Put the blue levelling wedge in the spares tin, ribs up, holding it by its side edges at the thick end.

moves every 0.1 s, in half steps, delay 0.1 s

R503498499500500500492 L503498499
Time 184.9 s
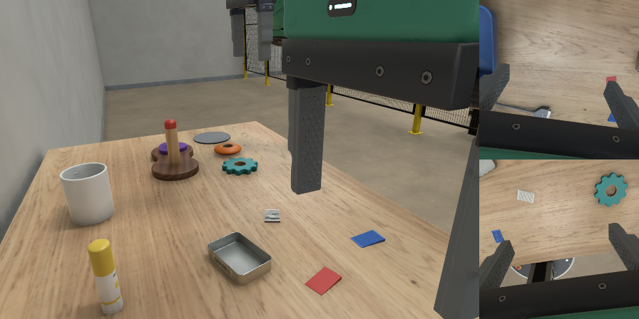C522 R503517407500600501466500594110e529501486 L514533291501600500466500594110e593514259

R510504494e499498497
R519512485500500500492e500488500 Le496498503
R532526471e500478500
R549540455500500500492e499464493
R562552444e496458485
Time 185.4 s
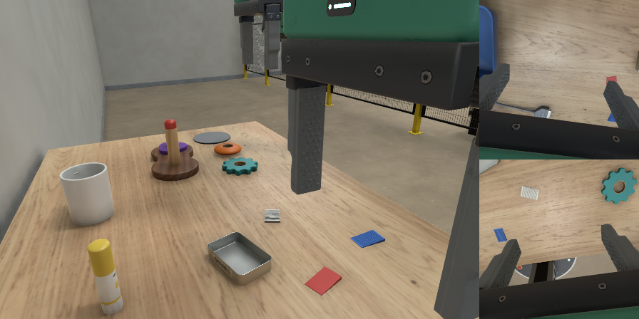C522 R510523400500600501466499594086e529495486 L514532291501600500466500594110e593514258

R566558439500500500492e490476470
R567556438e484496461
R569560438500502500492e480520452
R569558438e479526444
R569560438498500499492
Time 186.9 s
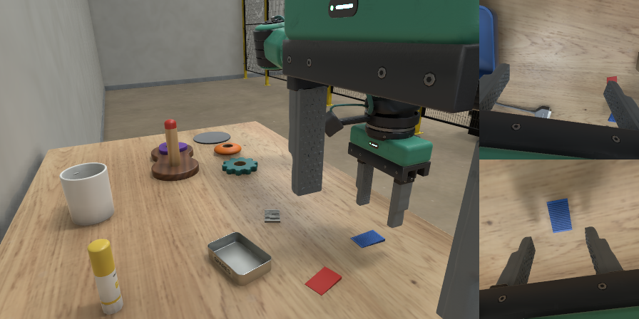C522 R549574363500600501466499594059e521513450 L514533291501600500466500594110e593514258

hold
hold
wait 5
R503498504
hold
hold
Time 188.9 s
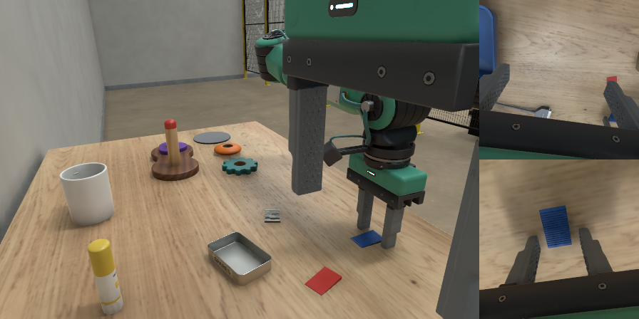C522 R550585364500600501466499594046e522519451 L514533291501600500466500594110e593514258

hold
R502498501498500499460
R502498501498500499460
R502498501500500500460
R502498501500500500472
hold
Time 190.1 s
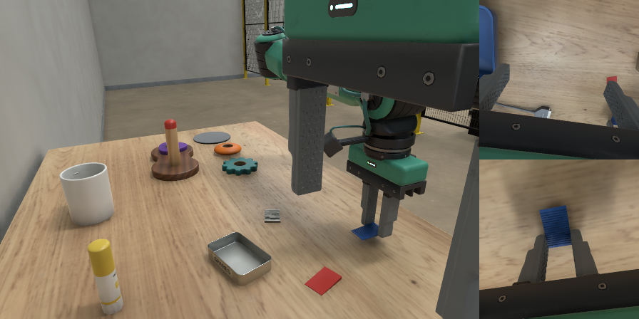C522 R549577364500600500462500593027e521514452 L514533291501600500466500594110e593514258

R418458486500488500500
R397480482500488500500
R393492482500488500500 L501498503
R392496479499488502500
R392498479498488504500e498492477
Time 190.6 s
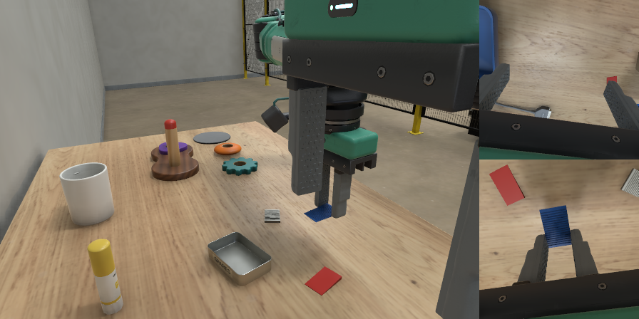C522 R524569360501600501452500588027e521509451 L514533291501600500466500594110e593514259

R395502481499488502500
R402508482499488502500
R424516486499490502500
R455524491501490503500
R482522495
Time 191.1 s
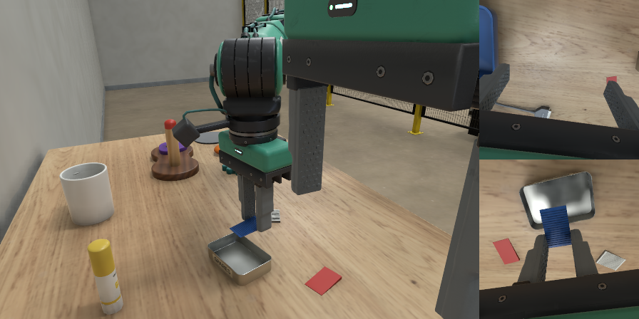C522 R499572355501600501444500583027e521510444 L514533291501600500466500594110e593514259

R496510498499498502500
hold
hold
hold
R502510501500498500500
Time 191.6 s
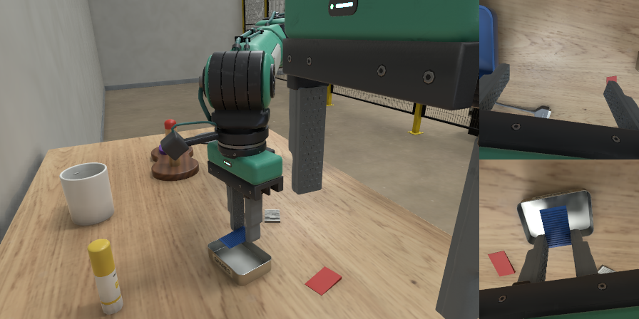C522 R498574354500600501442500581027e521511444 L514533291501600500466500594110e593514258

R502520501
R502530501
R502534501
R502532501499498502500
R502522501e501508494
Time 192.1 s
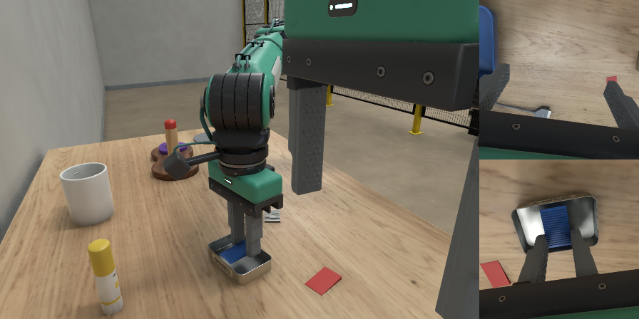C522 R498582354500600501441499581027e521515443 L514533291501600500466500594110e593514259

R502514501
R502510501
hold
hold
R502500501500500500510
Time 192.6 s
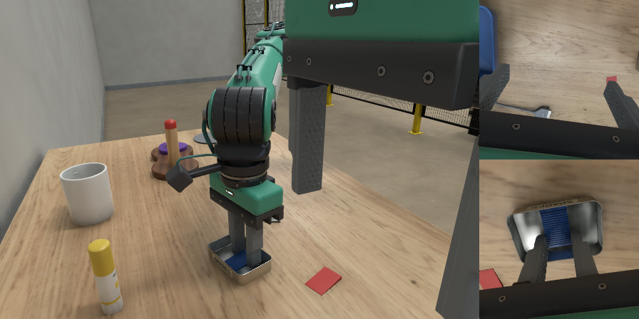C522 R498585354500600500440499580027e521516443 L514533291501600500466500594110e593514259

R502500501500500500507
R502496501
R501482503
R501464503
R502436501
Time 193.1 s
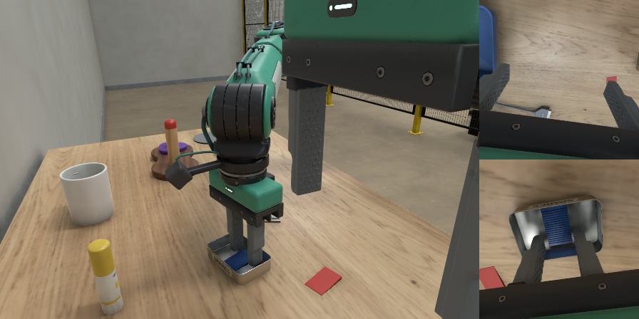C522 R498583354500600500440499580034e521515443 L514533291501600500466500594110e593514259

R503416499
R502408501e496456498
R502412501501500498540e498454499
R502432501501500498540
R502458501500500500540
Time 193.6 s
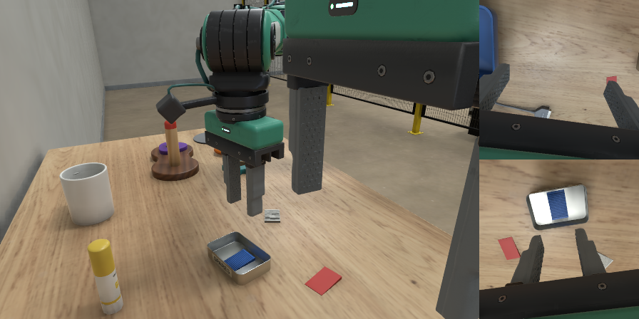C522 R498560354500600500441500580059e520503444 L514533291501600500466500594110e593514259

R502478501500500500540
R502492501500500500535
hold
hold
hold
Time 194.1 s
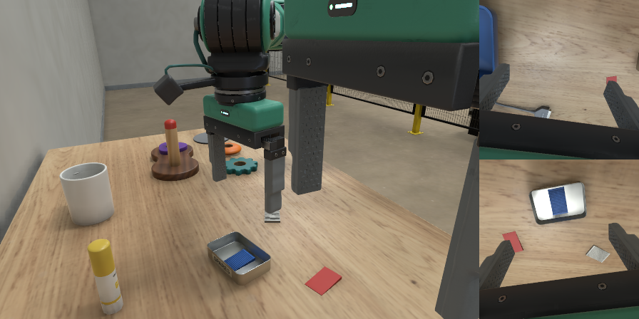C522 R498558354500600500441500580110e520502444 L514533291501600500466500594110e592514259

hold
hold
hold
hold
hold
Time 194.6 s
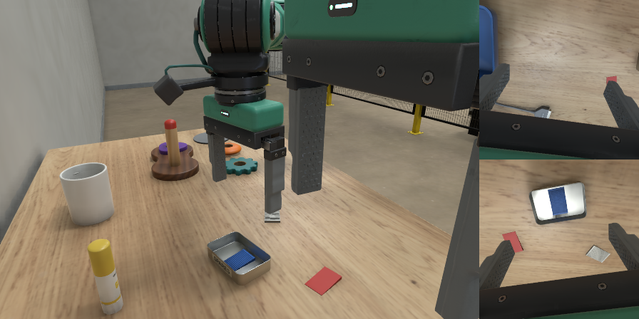C522 R498558354500600500441500580110e520502444 L514533291501600500466500594110e592514259

done
